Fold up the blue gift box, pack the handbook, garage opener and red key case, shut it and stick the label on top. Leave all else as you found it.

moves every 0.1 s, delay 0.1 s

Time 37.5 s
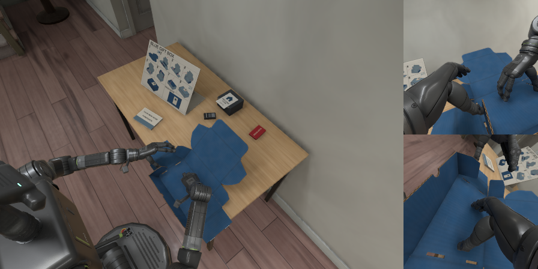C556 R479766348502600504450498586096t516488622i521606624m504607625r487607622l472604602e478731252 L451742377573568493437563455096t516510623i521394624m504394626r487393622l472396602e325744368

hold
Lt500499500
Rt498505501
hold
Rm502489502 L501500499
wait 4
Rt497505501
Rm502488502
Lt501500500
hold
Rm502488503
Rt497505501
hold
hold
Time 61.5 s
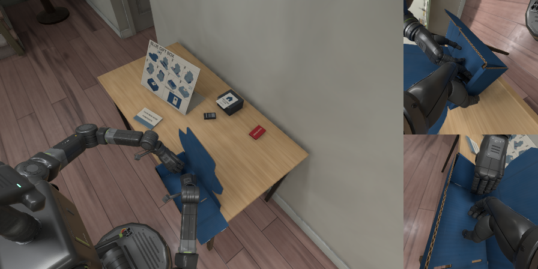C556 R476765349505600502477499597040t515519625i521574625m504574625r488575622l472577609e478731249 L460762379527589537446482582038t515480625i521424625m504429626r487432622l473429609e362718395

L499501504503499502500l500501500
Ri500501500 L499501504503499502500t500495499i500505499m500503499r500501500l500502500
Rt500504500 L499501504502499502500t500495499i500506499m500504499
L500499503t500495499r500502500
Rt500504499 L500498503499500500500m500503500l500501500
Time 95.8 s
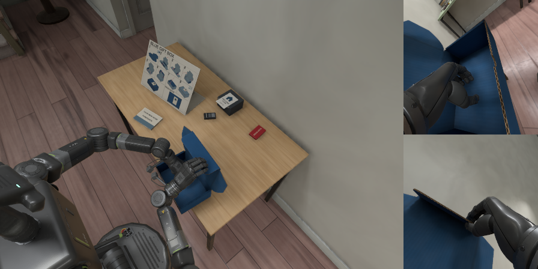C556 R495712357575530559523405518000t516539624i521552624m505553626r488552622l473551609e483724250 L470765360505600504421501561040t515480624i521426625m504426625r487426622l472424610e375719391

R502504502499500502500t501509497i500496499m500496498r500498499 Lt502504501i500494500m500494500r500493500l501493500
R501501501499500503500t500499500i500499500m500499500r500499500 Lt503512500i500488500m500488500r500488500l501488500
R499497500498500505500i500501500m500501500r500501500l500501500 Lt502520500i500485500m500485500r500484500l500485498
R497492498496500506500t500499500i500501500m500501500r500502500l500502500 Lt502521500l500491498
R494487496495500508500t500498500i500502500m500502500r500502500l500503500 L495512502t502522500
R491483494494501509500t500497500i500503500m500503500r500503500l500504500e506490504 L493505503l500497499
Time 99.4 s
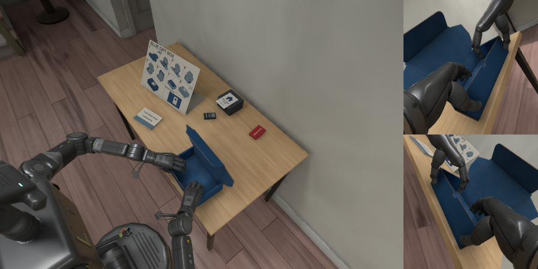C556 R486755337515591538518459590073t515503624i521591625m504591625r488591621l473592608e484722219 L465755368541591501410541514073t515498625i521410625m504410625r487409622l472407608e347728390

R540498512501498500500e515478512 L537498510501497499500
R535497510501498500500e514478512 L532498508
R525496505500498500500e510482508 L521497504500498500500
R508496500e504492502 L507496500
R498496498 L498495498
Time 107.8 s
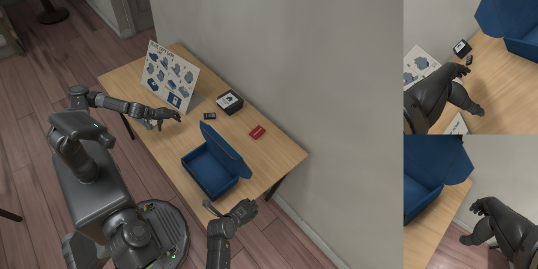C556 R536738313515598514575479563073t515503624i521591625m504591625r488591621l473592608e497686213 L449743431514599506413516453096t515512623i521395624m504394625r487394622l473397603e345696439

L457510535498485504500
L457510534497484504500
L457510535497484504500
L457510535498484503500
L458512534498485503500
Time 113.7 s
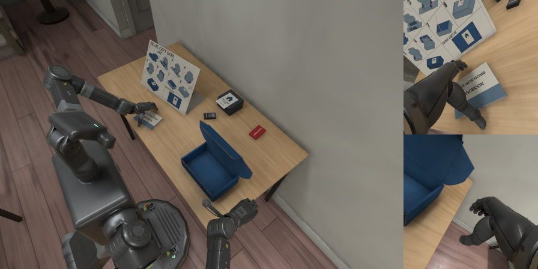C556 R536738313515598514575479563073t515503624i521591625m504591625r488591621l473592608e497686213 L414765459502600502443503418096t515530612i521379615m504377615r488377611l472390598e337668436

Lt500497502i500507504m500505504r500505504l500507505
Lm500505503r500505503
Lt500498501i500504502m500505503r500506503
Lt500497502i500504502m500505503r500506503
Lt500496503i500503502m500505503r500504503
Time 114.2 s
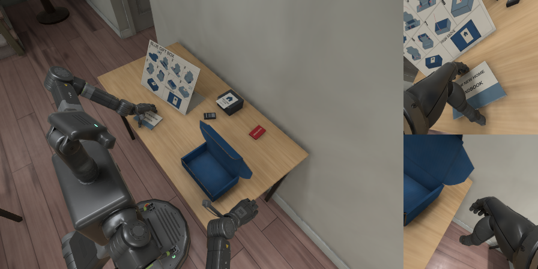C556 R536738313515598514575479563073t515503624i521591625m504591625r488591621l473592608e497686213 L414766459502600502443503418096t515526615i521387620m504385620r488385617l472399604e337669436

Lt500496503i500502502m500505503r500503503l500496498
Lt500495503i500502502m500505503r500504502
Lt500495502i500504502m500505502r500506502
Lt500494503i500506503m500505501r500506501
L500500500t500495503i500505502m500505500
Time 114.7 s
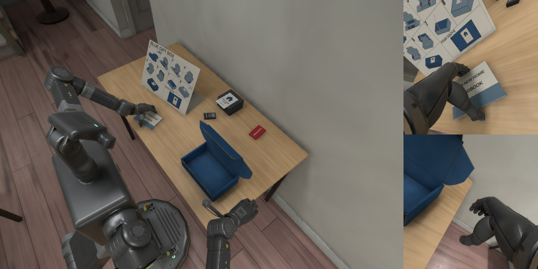C556 R536738313515598514575479563073t515503624i521591625m504591625r488591621l473592608e497686213 L414766459502600502443503418096t515519619i521391623m504393625r488392621l472395602e337669436

Lm500506500r500506501
Lt500496502i500503501m500506500r500506500
Lt500495501i500501500m500502500r500504500l500501500
Lt500486503i500504501m500502501r500501500
Lt500478504i500507502m500504501r500503501
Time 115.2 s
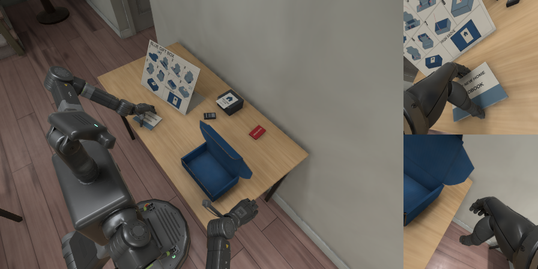C556 R536738313515598514575479563073t515503624i521591625m504591625r488591621l473592608e497686213 L414766459502600502443503418096t515517621i521397625m504398625r488399621l472395602e337669436

Lt499478504i500508502m500506501r500504501l500498499
Lt499479504i500511503m500509500
Lt498480504l500498499
L501499500m500509501
L501496500
L501491500
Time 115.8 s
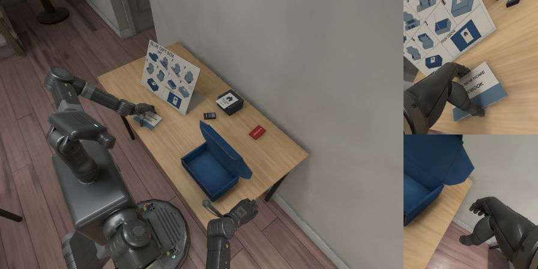C556 R536738313515598514575479563073t515503624i521591625m504591625r488591621l473592608e497686213 L414766459502600502443503418096t515514622i521397625m504398625r487398621l472394601e337668436

L501478500
L504466497
L515465486501502499500
L528472472502504498500
L537482463503505498500
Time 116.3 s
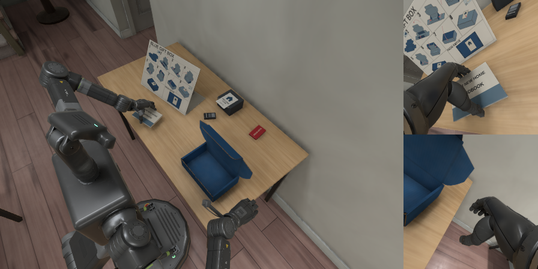C556 R536738313516598514575479563073t515503624i521591625m504591625r488591621l473592608e497686213 L419753454503600504441505419096t515514622i521397625m504398625r487398621l472394601e337662435

L541487460503505498500
L542490458503505498500
L542489458503505497500
L542489458503506497500
L544489458503506497500e546582499
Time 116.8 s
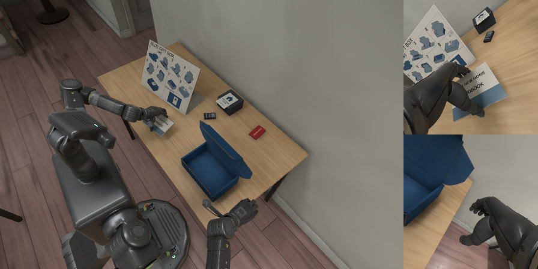C556 R536738313515598514575479563073t515503624i521591625m504591625r488591621l473592608e497686213 L439747434508599509435512425096t515514622i521397625m504398625r487398621l472394601e345697439

L544490457503506498500e558572496
L543490457503505497500
L542490457503505497500
L542491457503506497500
L542492456503506498500
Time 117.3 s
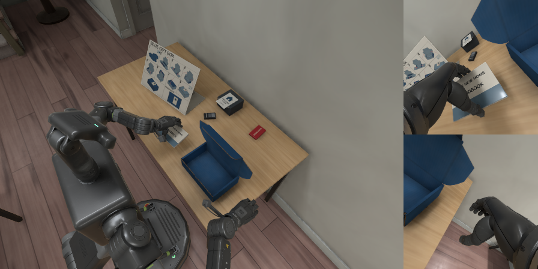C556 R536738313515598513575479563073t515503624i521591625m504591625r488591621l473592608e497686213 L459743416513598513429518431096t515514622i521397625m504398625r487398621l472394601e369722436

L540493456502506498500t498479504i499509502r501505501e565522479
L539495454502506497500e561516477
L538497454503506497500e557512475
L537498453503505497500e554510471
L536498454503505497500e549506470
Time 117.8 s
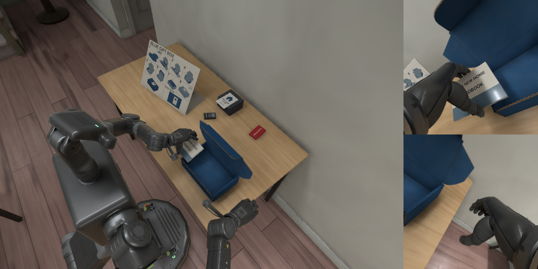C556 R536739313515598514575480563073t515503624i521591625m504591625r488591621l473592608e497686213 L481741391519597516423525441096t515514622i521397625m504398625r488398621l472394601e406735422

L536499453502505497500e545503468
L537500454502506497500e542501467
L539504459502505497500e537500468
L539510466500503499500e531499470
L529522480496501505500
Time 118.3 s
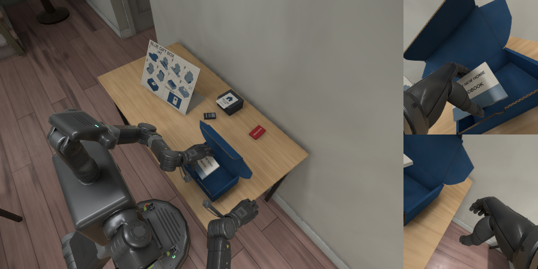C556 R536739312515598514575480563073t515503624i521591625m504591625r488591621l473592608e497686213 L500743370523596518420529448096t515514622i521397625m504398625r488398621l472394601e426735407

L516532492491501510500
L506540501488500514500
L502540503488500514500
L500533503492500510500
L499523501496500505500
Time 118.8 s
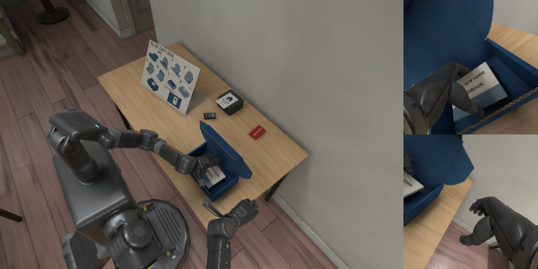C556 R536739313515598514575480563073t515503624i521591625m504591625r488591621l473592608e497686213 L504759368505600504417506445096t515514622i521397625m504398625r488398621l472394601e425738402

L499513501
L499507501e499500502
L499503501
hold
hold
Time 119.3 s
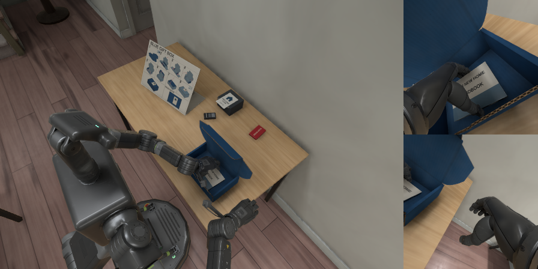C556 R536739313515598514575480563073t515503624i521591625m504591625r488591621l473592608e497686213 L504765368502600502416503445096t515514622i520397625m504398625r488398621l472394601e424740402

hold
hold
L498499501
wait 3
Lt498485503i500506502m501506500r500504501
Lt499495501i500502500m500502500r500501500
Lt500501500i500499500m500499500r500499500
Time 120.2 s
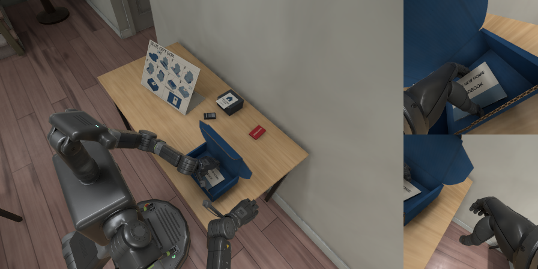C556 R536739313515598514575480563073t515503624i521591625m504591625r488591621l473592608e497686213 L504765368502600502416503445096t515514622i521397625m504398625r488398621l472394601e423740403

Lt500502500m500499500r500499500l500498499
Lt500501499i500498499m500498500r500498500l500497498
Lt500501500m500497500r500497500l500497498
L499499500t500503499i500494498m500494499r500494499l500495496
Lt500505497i500487493m500493497r500493497l500493495
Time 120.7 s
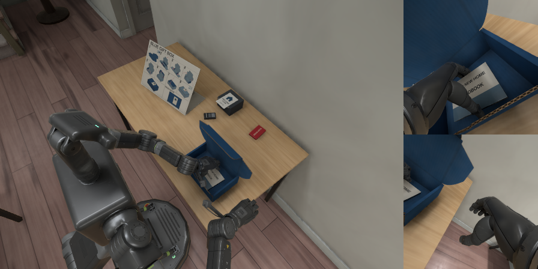C556 R536739313515598514575479563073t515503624i521591625m504591625r488591621l473592608e497686213 L504765368503600502417503445096t515518621i521397625m504395625r487395621l472391599e423740403

Lt501503498i501489494r500495498l500496496
Lt500500499i501496497l500499499
Ll500502502
Lt500498500i500499499l500503503
Lt500498500l500504503
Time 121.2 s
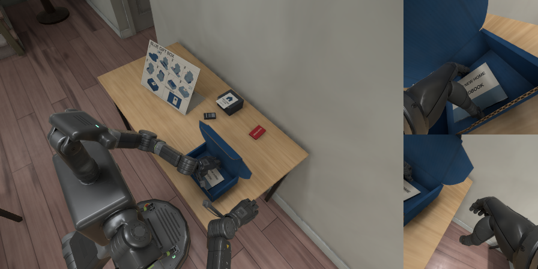C556 R536739313515598514575480563073t515503624i521591625m504591625r488591621l473592608e497686213 L504765368503600502416503445096t515519620i521391623m504388622r487388619l472387595e423740402

hold
hold
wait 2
L499498501
L498497500
L498493500
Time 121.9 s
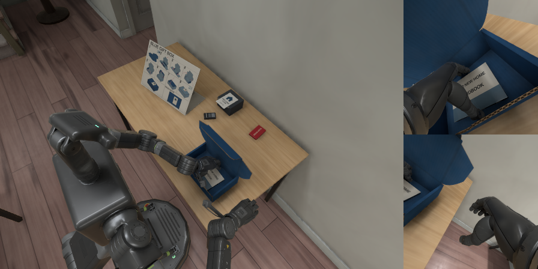C556 R536739313515598514575480563073t515503624i521591625m504591625r488591621l473592608e497686213 L504765368503600502416503445096t515517620i521392623m504388622r487388619l472391599e423740402

L499487500500500499500
L498476500504500495500
L497466499507500490500
L495458498511500486500
L491456499511500485500e508489507
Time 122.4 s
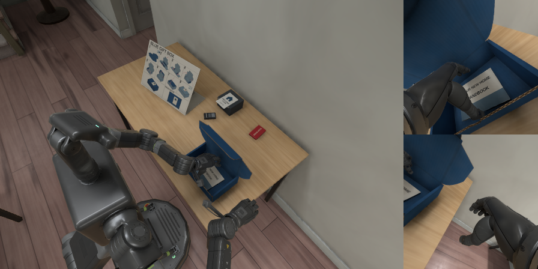C556 R536739313515598514575480563073t515503624i521591625m504591625r488591621l473592608e497686213 L503754368511599508417514446096t515517620i521392623m504388622r487388619l472391599e425739403

L480462508508499489500
L469473521504496495500
L463486535500491499500
L461494544497487501500
L463499549495484502500e459527496
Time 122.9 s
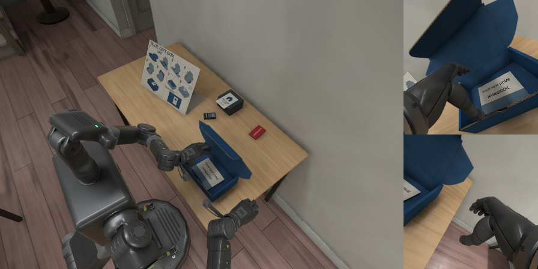C556 R536739313515598514575479563073t515503624i521591625m504591625r488591621l473592608e497686213 L492740376523596518424529442096t515517620i521392623m504388622r487388619l472391599e422736410

L466500551495483503500e456539474
L471501553496483503500e462536469
L479500556496483503500e476519483
L490499558496483502500e490505498
L500498560496483502500e500495508
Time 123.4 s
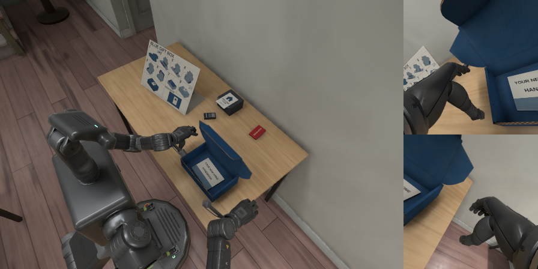C556 R536739312515598514575479563073t515503624i521591625m504591625r488591621l473592608e497686213 L477740404514598515445520419096t515517620i521392623m504388622r487388619l472391599e403749404

L507497562496483502500
L510496562496483502500
L513499559496483502500
L517502557496484502500
L522508555496484502500
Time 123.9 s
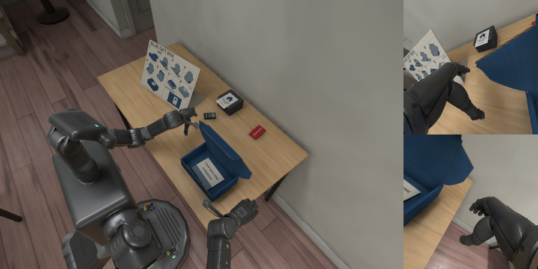C556 R536739313515598514575479563073t515503624i521591625m504591625r488591621l473592608e497686213 L482740433506599510470511405096t515517620i521392623m504388622r487388619l472391599e409743410

L527513553496484502500
L531518548496484501500
L533521545496484501500e532476504
L534524544497484501500
L532525540497485501500
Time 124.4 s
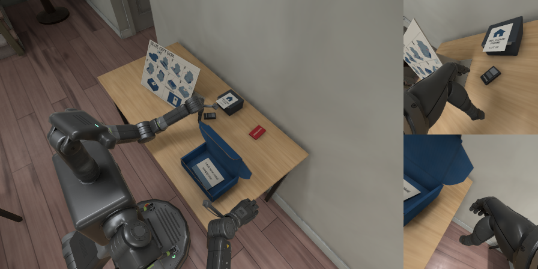C556 R536739313515598514575480563073t515503624i521591625m504591625r488591621l473592608e497686213 L495748455501600503494503400096t515517620i521392623m504388622r487388619l472391599e421735412

L521524526498490501500
L509520511
L502513503
hold
hold
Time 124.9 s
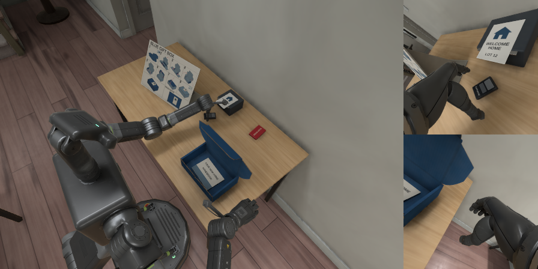C556 R536739313515598514575480563073t515503624i521591625m504591625r488591621l473592608e497686213 L502757464499600501505501400096t515517620i521392623m504388622r487388619l472391599e431727412

hold
L501506498t500499501i500505502m500503502r500503502l500503502
L502514497t500497502i500507502m500505502r500506503l500505504
L502520497500499500500t500496503m500505503r500506502
L501519499t500495502i500505500m500505501r500506501l500504503
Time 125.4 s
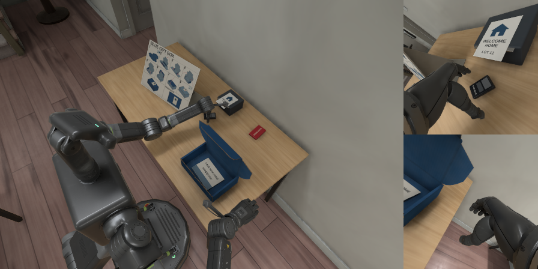C556 R536739313515598514575480563073t515503624i521591625m504591625r488591621l473592608e497686213 L503762463499600501505501400096t515515621i521399625m504392624r487393622l472395602e431728410

L499513500t500495502i500505500m500504501r500505500l500503502
Lt500494502i500505500m500504500r500505500l500503502
Lt500491502i500505500m500506500r500505500l500503502
Li500505500r500505500l500504502
Li500505500m500505500r500505500
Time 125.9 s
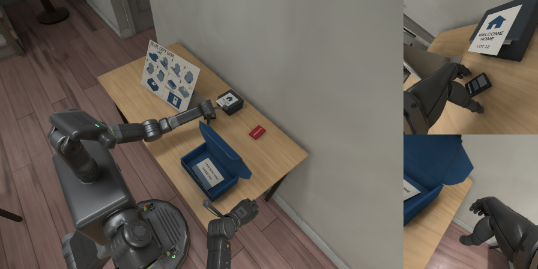C556 R536739313515598514575480563073t515503624i521591625m504591625r488591621l473592608e497686213 L503765463499600501506501400089t515506625i521406625m504399625r488401622l472399604e431729410

Lt500497499i500505500m500506500r500505500l500502501
Lt500497500i500505500r500505500
Lt500496500i500505500m500505500r500505500
Lt500495500i500505500m500505500r500505500l500502501
Li500505500m500505500r500505500
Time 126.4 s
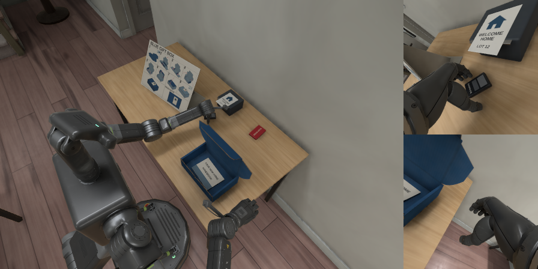C556 R536739313515598514575480563073t515503624i521591625m504591625r488591621l473592608e497686213 L503765463499600501506501400075t515500625i521414625m504407625r488408622l472402606e431729410

Lt500496500i500505500m500505500r500505500l500502501
Lt500495500i500505500m500505500r500505500l500503501
Li500505500m500505500r500505500l500504501
Lt500496500i500505500m500505500r500505500l500503501
Lt500496500i501505500m500505500r500505500l500504502
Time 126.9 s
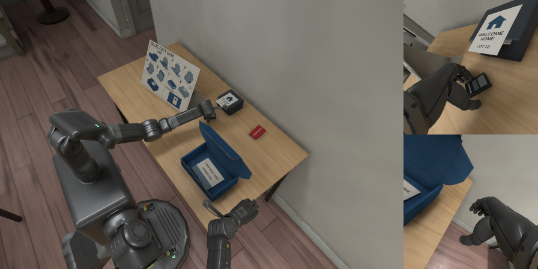C556 R536739313515598514575480563073t515503624i521591625m504591625r488591621l473592608e497686213 L503765463499600501506501400060t515493624i520421625m504415625r488416622l472407607e431729410

Lt500496500i501505500m500505500r500505500l500509502
Lt500496500i500505500m500505500r500505500
Lt500496500i500505500m500505500r500505500
Lt500496500i500505500m500505500r500505500l500503500
Lt500496500i500505500m500505500r500505500l500504500
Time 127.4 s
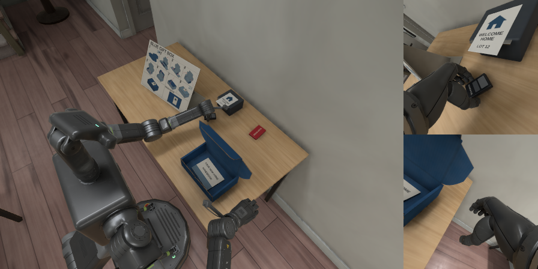C556 R536739313515598514575480563073t515503624i521591625m504591625r488591621l473592608e497686213 L503765463499600501506501400047t515488624i521429625m504423625r488424622l472416610e431729410

Lt500495500i500505500m500505500r500505500
Lt501500500i499500500m500505500r500505500l500503500
Li500499500m500505500r500505500l500503500
Lm500505500r500505500l500503500
Lm500505500r500505500l500504500
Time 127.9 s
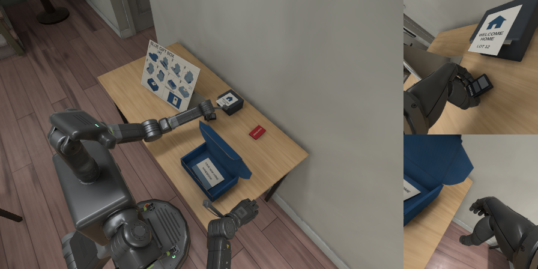C556 R536739313515598514575480563073t515503624i521591625m504591625r488591621l473592608e497686213 L503765463499600501506501400041t515487625i521430626m504431625r488432622l472422610e431729410

Lm500505500r500505500
Lt499494500i500503500m499500500r500503500l500506500
Lt500485498i500507498m500501499l500510500
Lt500478496i499510497m500502498
L499497500t500484498i499508498r500503499
